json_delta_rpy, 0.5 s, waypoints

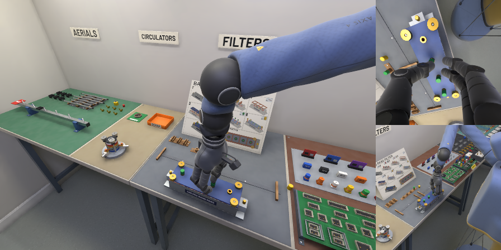R 492 72 108, 4 -1 -100, -87 49 -4, 15, tips 0 -20 177, 15 18 178, -15 18 178. Camera 139 27 577, 78 27 -57, 32 -95 0

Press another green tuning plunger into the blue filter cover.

{"arm": {"position": {"x": 0.9, "y": -2.2, "z": -20.9}, "rotation": {"roll": 0.1, "pitch": 0.2, "yaw": 0.0}, "thumb": {"thumb_x": 0.0, "thumb_y": 0.1, "thumb_z": -0.2}, "index": {"index_x": 0.0, "index_y": 0.0, "index_z": -0.2}, "middle": {"middle_x": 0.0, "middle_y": 0.3, "middle_z": 0.0}}}
